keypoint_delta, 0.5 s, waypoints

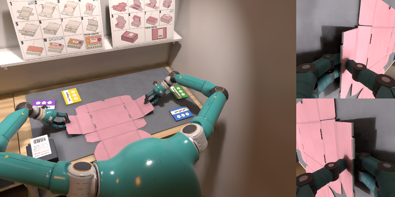R 113 980 979, -64 70 -32, 62 72 32, 0, tips 0 -6 142, 12 9 145, -12 9 145. L -314 980 776, 64 70 32, 62 -72 31, 0, tips 0 7 145, 12 -8 146, -12 -7 146. Base. Camera 1024, 9 69 72, 99 -13 0

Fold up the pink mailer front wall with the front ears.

R499498499501502502501502502t500502499i500498499m500499499 L501498501502500501496506498t500482491i500514493m500515493 B500500500
